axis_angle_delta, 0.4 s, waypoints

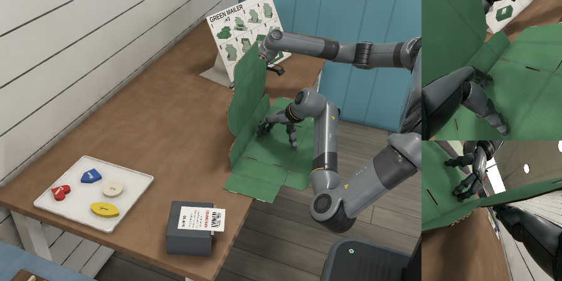R 660 -127 853, 41 48 -77, -20 88 44, 28, tips 58 103 74, 33 143 96, 6 153 101, -22 145 97. L 472 -13 799, -2 -2 -100, -93 38 1, 96, tips 17 13 122, 29 -106 123, 6 -106 124, -18 -107 121. Base. Camera 220 1181 1682, 31 -74 -60, -92 -39 1

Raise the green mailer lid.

right position: -5.4 0.6 0.8; rotation: -0.09 0.99 0.09 14.9; gripper: 2.8; thumb: -0.3 0.1 0.0; index: 0.0 -0.1 0.1; middle: 0.0 0.0 0.0; ring: 0.0 0.0 0.0
left position: 0.0 0.0 -0.8; rotation: 0.30 0.95 0.02 1.6; thumb: -0.1 0.0 0.0; index: 0.0 0.0 0.0; middle: 0.0 -0.4 0.1
